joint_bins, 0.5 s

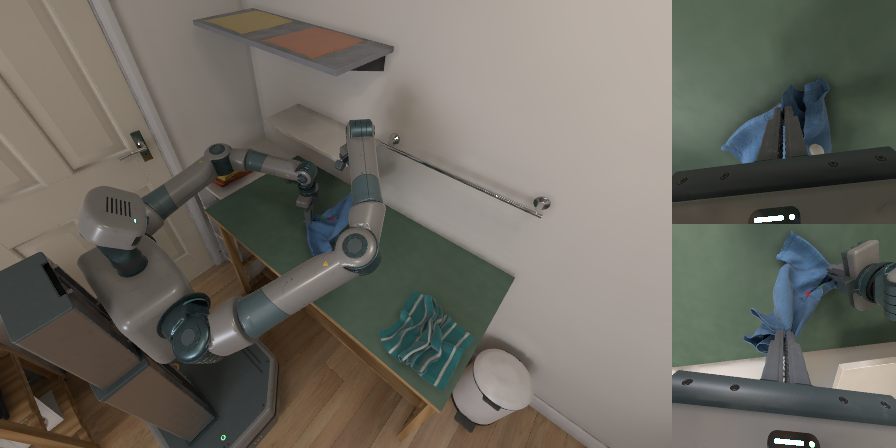R joints 115 29 -86 71 -77 97 -125, 723 -187 316, 21 15 -97, 16 97 18, 3. L joints 97 12 -94 79 -83 89 1, 664 4 57, 0 1 -100, 91 41 1, 5. Torso joints 537. Base. Camera 59 -665 995, 52 44 -73, 66 -75 2

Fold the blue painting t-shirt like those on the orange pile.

127 142 133 121 145 134 161 2 144 136 136 137 143 138 120 12 128 128 128 128
